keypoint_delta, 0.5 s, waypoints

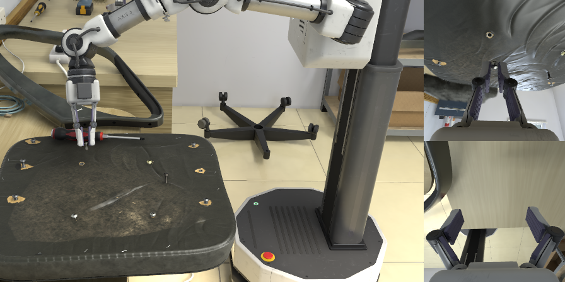R -274 528 1796, 0 100 0, -6 0 100, 96. L -257 622 1100, 11 88 -47, 95 4 30, 12. Camera 767, 3 49 87, 100 -5 0

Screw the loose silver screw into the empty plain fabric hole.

R500500500499500499499500499 L513482440454530611465529606
